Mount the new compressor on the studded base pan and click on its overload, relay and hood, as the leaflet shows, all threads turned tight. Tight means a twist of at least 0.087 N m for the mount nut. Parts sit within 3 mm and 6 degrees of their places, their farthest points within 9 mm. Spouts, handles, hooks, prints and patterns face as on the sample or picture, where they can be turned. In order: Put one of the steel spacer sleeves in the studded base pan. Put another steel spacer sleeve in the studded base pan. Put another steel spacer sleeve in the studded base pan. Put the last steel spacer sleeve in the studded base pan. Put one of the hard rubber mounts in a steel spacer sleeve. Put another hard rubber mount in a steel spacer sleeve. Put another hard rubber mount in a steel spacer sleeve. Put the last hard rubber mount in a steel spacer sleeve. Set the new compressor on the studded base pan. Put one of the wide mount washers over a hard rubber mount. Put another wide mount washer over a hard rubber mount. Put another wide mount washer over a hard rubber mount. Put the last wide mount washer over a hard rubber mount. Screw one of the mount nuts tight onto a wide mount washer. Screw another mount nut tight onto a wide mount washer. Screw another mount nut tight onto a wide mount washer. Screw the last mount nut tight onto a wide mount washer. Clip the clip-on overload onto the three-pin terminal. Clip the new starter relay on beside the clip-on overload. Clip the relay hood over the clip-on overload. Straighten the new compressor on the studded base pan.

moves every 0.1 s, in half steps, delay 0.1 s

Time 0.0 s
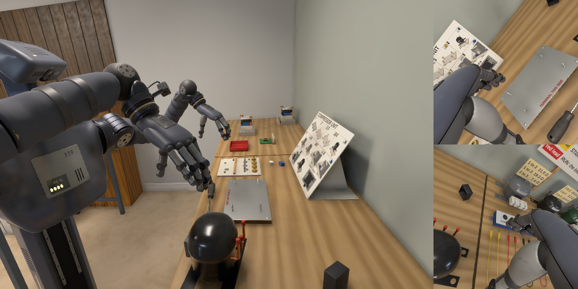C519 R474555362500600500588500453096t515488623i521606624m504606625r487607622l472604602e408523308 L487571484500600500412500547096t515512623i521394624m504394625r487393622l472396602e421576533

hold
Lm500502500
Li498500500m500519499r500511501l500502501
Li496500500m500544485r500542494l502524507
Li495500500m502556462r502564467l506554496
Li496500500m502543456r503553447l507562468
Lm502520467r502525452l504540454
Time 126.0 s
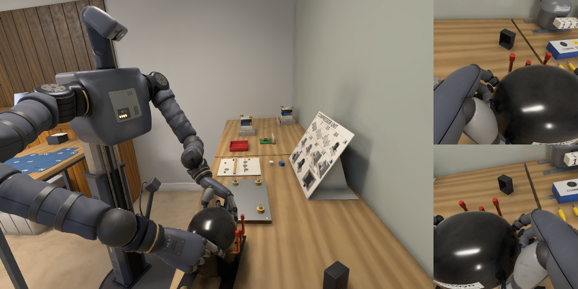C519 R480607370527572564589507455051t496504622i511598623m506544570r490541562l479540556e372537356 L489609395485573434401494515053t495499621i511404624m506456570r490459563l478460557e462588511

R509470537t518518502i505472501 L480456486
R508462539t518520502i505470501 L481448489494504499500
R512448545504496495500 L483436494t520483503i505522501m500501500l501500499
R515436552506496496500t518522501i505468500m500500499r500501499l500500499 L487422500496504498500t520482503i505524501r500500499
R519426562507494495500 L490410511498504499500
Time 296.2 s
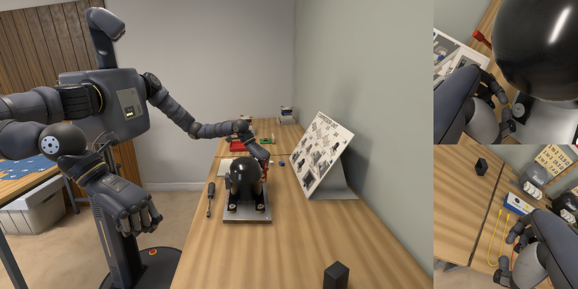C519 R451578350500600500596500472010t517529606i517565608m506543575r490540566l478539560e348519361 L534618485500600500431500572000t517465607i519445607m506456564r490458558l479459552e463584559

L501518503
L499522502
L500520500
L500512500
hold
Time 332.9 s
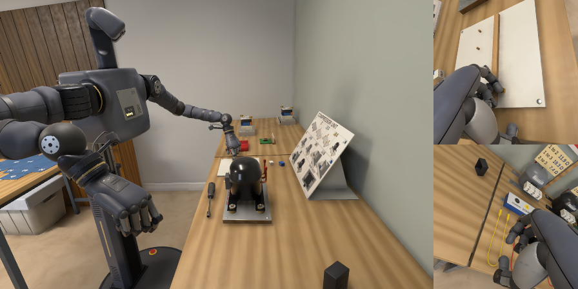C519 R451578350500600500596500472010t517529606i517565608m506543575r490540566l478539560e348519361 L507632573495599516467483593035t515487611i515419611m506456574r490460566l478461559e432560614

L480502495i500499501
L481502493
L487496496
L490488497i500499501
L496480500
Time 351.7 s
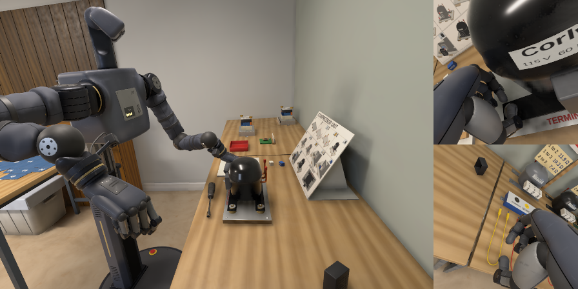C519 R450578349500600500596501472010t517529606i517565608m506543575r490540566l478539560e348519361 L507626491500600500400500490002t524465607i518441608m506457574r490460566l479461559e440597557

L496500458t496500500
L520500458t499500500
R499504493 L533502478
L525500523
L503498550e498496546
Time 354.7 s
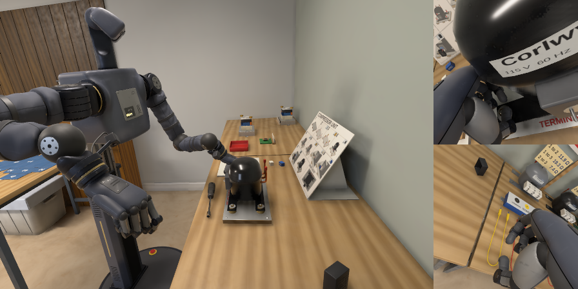C519 R451578350500600500596500472010t517529606i517565608m506543575r490540566l478539560e348519361 L509626488500600499400500491003t520467607i518441608m506457574r490460566l479461559e442597555

L479502516
L484502479
L498500457
L516500466e520494472
L522500486i500502500
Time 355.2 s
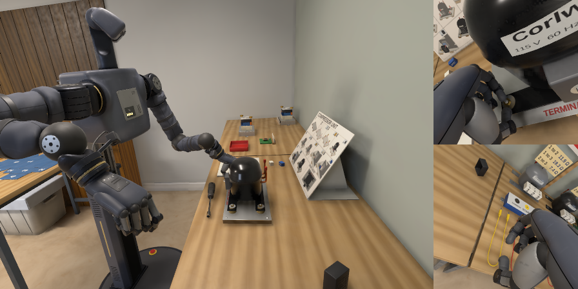C519 R451578350500600500596500472010t517529606i517565608m506543575r490540566l478539560e348519361 L507626487500600500401500490003t517466606i518439608m506457574r490460566l479461559e442597552

L510498511
L493500523
L489502519
hold
hold
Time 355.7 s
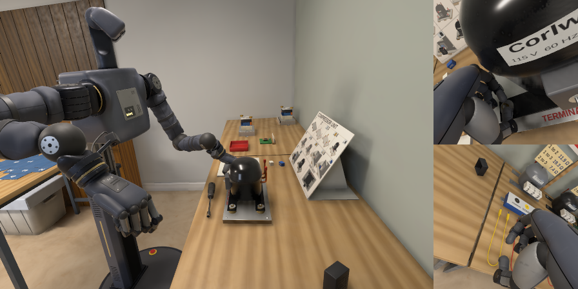C519 R450578350500600500596500472010t517529606i517565608m506543575r490540566l478539560e348519361 L507626489500600500400500490002t518465606i518440608m506457574r490460566l479461559e441597554

Lt499500501
Li500501500
hold
hold
L492500512
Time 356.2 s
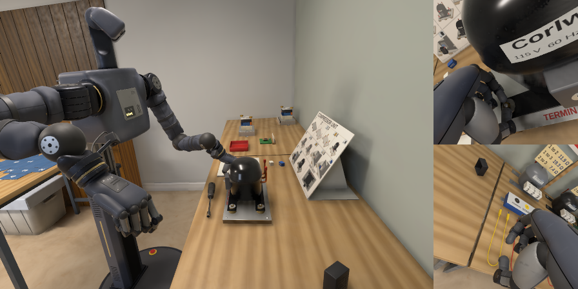C519 R451578350500600500596500472010t517529606i517565608m506543575r490540566l478539560e348519361 L507626489500600500401500490002t517466607i518441608m506457574r490460566l479461559e441597554

L485500517
L490500493
L502500468t501500500
L516502466
L522502486
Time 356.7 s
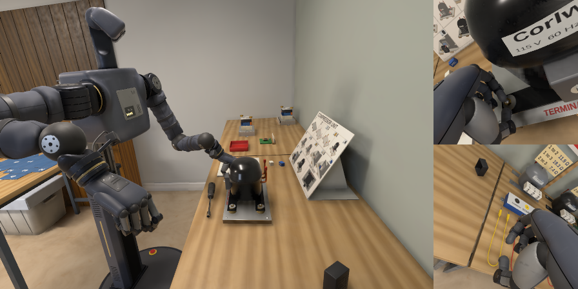C519 R451578350500600500596500472010t517529606i517565608m506543575r490540566l478539560e348519361 L507626487500600500401500490003t517465607i518439609m506457574r490460566l479461559e441597552

L516500521i500502499
L502500543i500501500
L486500538t498499499
L479502516i500499500
L484502479e502502487
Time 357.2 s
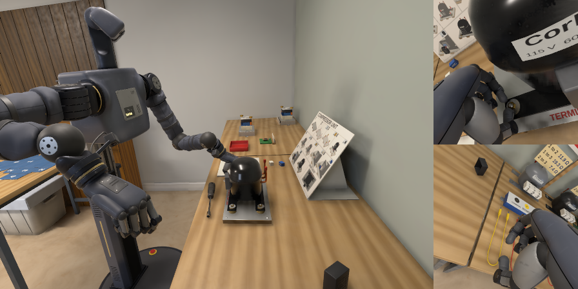C519 R450578350500600500596500472010t517529606i517565608m506543575r490540566l478539560e348519361 L507626492500600500400500490002t518466607i518441608m506457574r490460566l479461559e440597556

L498500457
L513500460i501503498
L520500485i501506498
L516498521
L502498543
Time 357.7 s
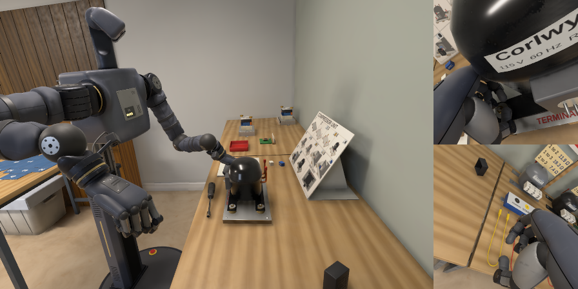C519 R451578350500600500596500472010t517529606i517565608m506543575r490540566l478539560e348519361 L509626487500600500401500490002t518465606i518440608m506457574r490460566l479461559e443596553

L486502540i499500500
L476502522t494500500i500499500
R502498505 L485502490t493499499
L498500462t498500500
R499502497 L517500464t499500500i500501500
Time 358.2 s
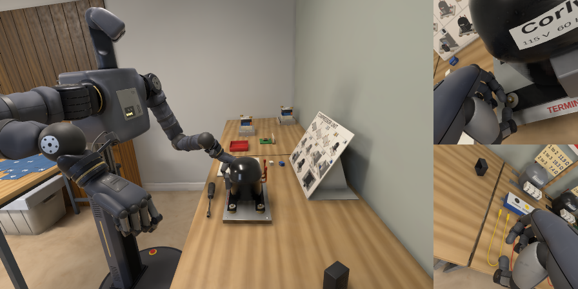C519 R451578351500600500596500472010t517529606i517565608m506543575r490540566l478539560e348519360 L506626490500600500401500489002t517465606i518439608m506457574r490460566l479461560e440597554

L523500480t501500500
L517500519
L501500545
L485500541e489498537
L478502523
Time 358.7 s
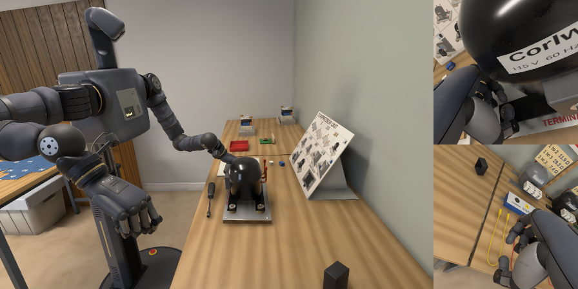C519 R450578350500600500596500472010t517529606i517565608m506543575r490540566l478539560e348519361 L508626490500600500400500490004t521468607i518441608m506457574r490460566l479461560e441597556

L483502481t498498500
L498502457
L515500463
L523502484
L518500522
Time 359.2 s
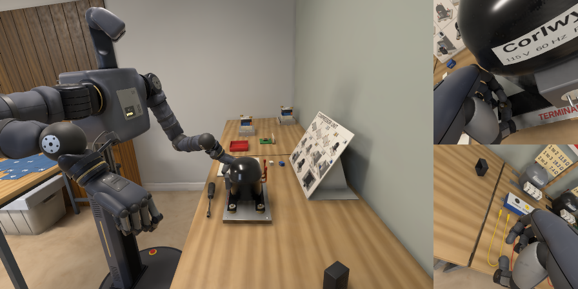C519 R451578350500600500596500472010t517529606i517565608m506543575r490540566l478539560e348519361 L508626486500600500401500490001t517465607i518440608m506457574r490460566l479461559e442597552

L501500545
L485502541
L475502524
R502496505 L483504499t490501499
L497500470t494502499
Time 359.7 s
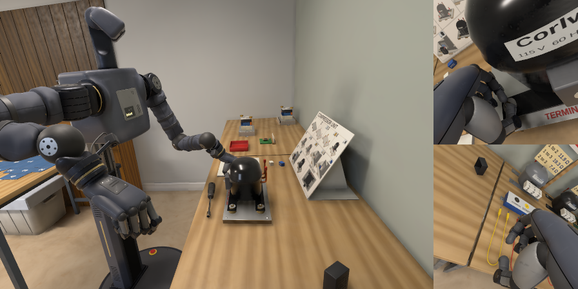C519 R451578350500600500596501472010t517529606i517565608m506543575r490540566l478539560e348519361 L506626491500600500401500490001t519464607i518440608m506457574r490460566l479461559e440597555

L514500467t499501500
R501506494 L524500474
R499508488 L519502507e514494513
R497502496 L503500535t501499500
L488502539t501497499
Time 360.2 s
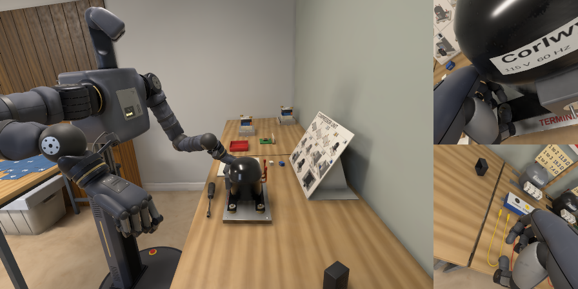C519 R450579349500600501596501472010t517529606i517565608m506543575r490540566l478539560e348519361 L509626488500600500400500490004t518468608i518440608m506457574r490460566l479461560e442596555

R505494509 L480502519
L484502481
L497500454
R498504495 L513498460
L518500476i501506498
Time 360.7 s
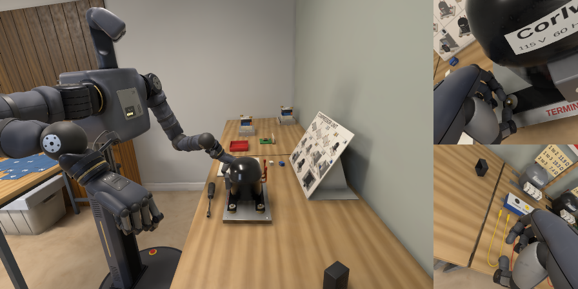C519 R451578351500600500596500472010t517529606i517565608m506543575r490540566l478539560e348519361 L507626488501600500401501489006t517467607i517435610m506457574r490460566l479461560e441597552

L510502507i501506497
L494500522i500502499
L489500519
L497500512t498501500i500499501
hold
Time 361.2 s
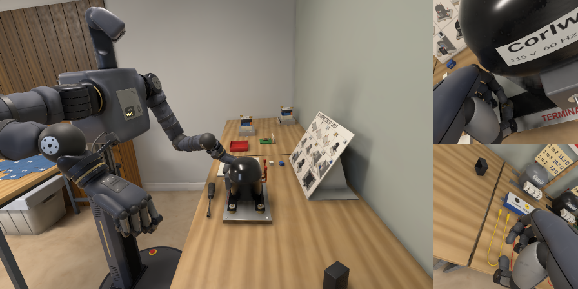C519 R450578350500600500596500472010t517529606i517565608m506543575r490540566l478539560e348519361 L507626489500600500400500490001t518465607i518441607m506457574r490460566l479461560e441597554

hold
hold
hold
L492500512t500499500
L485500517i499500500
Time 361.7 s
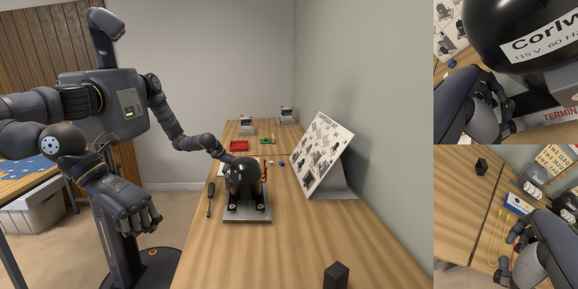C519 R451578350500600500596500472010t517529606i517565608m506543575r490540566l478539560e348519361 L507626489500600500400500490002t518466607i519441608m506457574r490460566l479461560e441597555

L490500493
L500500467
L515500465
L525500476
R500504491 L519504511
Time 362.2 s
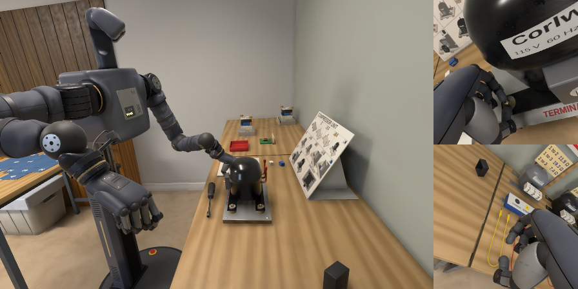C519 R451578351500600500596500472010t517529606i517565608m506543575r490540566l478539560e348519361 L508626487500600500401500490002t518465607i518440608m506457574r490460566l479461560e442597551

R499500497 L502500538e500496538
R499496506 L486500540
L477502525t494499499
R504496506 L485502489
L499500460t499500500
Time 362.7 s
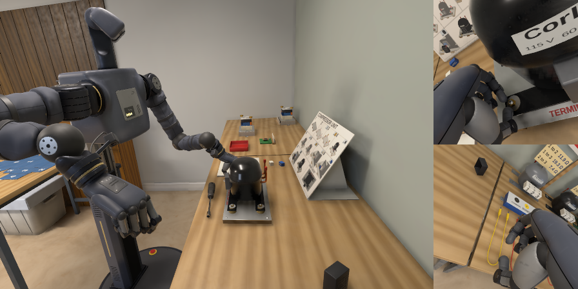C519 R451578351500600500596500472010t517529606i517565608m506543575r490540566l478539560e348519361 L506626492500600500401500490002t517465606i518440608m506457574r490460566l479461560e440597556

L515500463
L522502486t501500500i500502499
R497500501 L516500523
L501500545
L486500540
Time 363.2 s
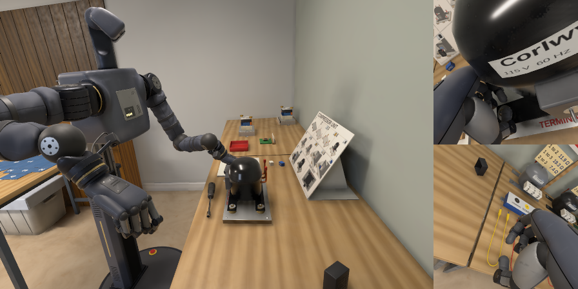C519 R451578350500600500596500472010t517529606i517565608m506543575r490540566l478539560e348519361 L509626488500600499400500491002t522466607i518441608m506457574r490460566l479461560e442597554

L478504523
L483502485t495499499
L499500460t499500500
L516500466
L523500475i500501500
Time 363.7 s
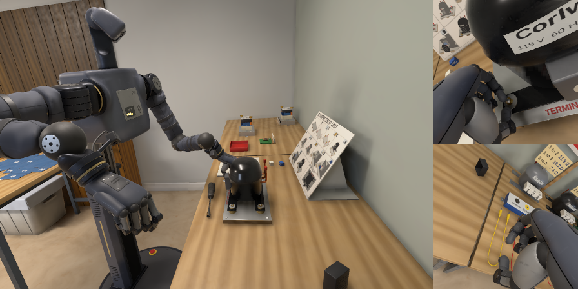C519 R451578351500600500596500472010t517529606i517565608m506543575r490540566l478539560e348519361 L507626488500600500401500489002t517465606i518439608m506457574r490460566l479461560e441597552

L516502517e510494516
L503498539e500494538
L492500530
L491502509t494498499
R503498504 L493504501t493498499
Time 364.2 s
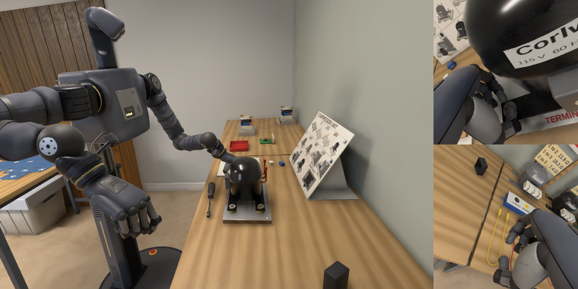C519 R450578350500600500596500472010t517529606i517565608m506543575r490540566l478539560e348519361 L508626489500600499400500490002t524466607i518441608m506457574r490460566l479461560e442596554

Lt492499499
R501498503 Lt492500499
hold
R499498502 Lt496500500
L493500510t501501501
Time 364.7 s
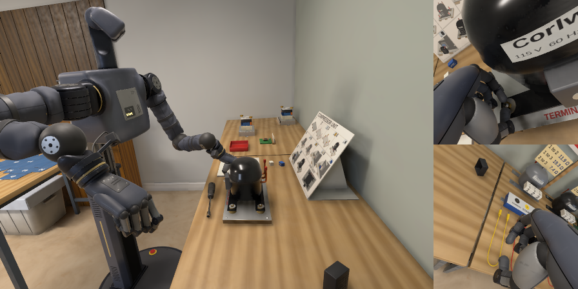C519 R451578350500600500596500472010t517529606i517565608m506543575r490540566l478539560e348519361 L507626490500600500401500490001t514465605i518441608m506457574r490460566l479461560e441597555

L484500515t503501501
L489500490
L501500465
L517500464t501500500
L525500474
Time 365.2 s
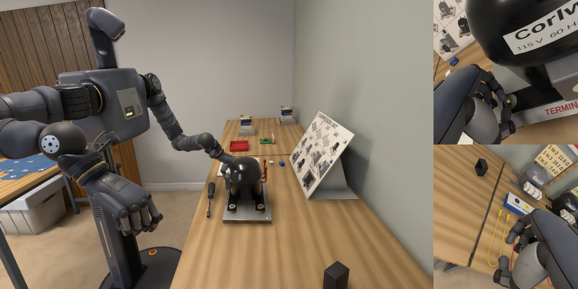C519 R451577351500600500596500472010t517529606i517565608m506543575r490540566l478539560e348519361 L506626488501600500401501489003t517465606i518439609m506457574r490460566l479461560e441597552

R498504495 L519502516
R499500502 L501500545
L482500542
L475502526t494500500
R502496505 L484502488t494499499
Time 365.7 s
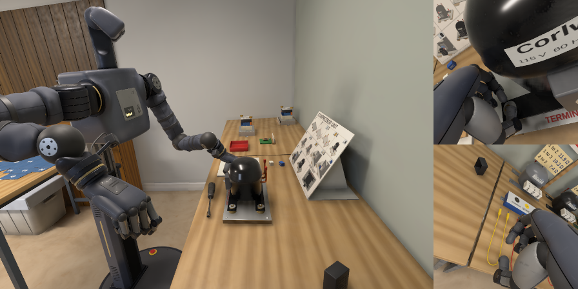C519 R450578350500600500596500472010t517529606i517565608m506543575r490540566l478539560e348519361 L507626491500600500400500490002t519466607i518440608m506457574r490460566l479461560e440597556

L498500457t499500500
R501504494 L516500461e522496468
L524502483t501500500
R498500499 L518500522
L503500546
